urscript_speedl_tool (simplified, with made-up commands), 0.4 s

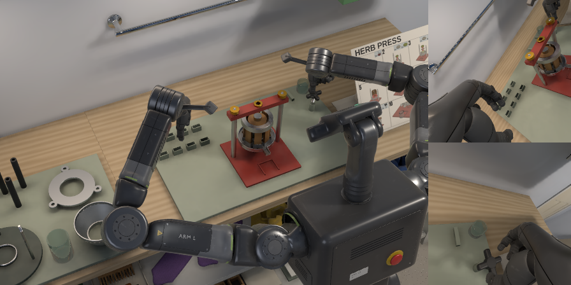R 317 1320 1434, 1 100 0, 35 0 94, 26, tips 15 18 124, 15 75 125, 6 43 75, -10 40 66, -21 39 59. L -93 1151 1092, 0 100 0, -9 0 -100, 40, tips 15 -19 124, 24 -74 125, 6 -75 125, -10 -40 66, -22 -39 59. Base. Camera 1434, -1 74 67, 100 1 0

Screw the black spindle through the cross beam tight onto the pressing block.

right: speedl(in_tool([0.000, 0.002, 0.011, -0.01, 0.01, -0.01]), a=5)
right: rq_move(189)
right: set_thumb([0.000, 0.007, 0.000])
right: set_index([0.000, -0.006, 0.000])
right: set_middle([0.000, 0.000, 0.000])
right: set_ring([0.000, 0.000, 0.000])
right: set_little([0.000, 0.000, 0.000])
left: speedl(in_tool([0.000, 0.001, 0.000, 0.00, 0.00, 0.00]), a=5)
left: rq_move(148)
left: set_thumb([0.000, 0.000, 0.000])
left: set_index([0.000, 0.000, 0.000])
left: set_middle([0.000, 0.000, 0.000])
left: set_ring([0.000, 0.000, 0.000])
left: set_little([0.000, 0.000, 0.000])
set_base([0.000, 0.000, 0.000])
